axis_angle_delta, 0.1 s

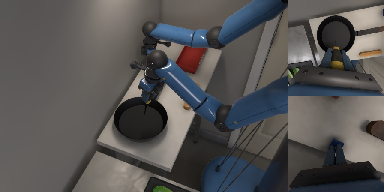R 586 -364 36, 0 1 -100, -32 95 1, 10. L 548 8 222, 15 -7 -99, -60 -80 -3, 30. Camera 429 885 1279, 10 -64 -77, -99 -13 -2

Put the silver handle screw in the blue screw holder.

right position: -0.1 0.0 -0.5; gripper: 0.6
left position: 0.0 0.0 0.0; gripper: 2.0
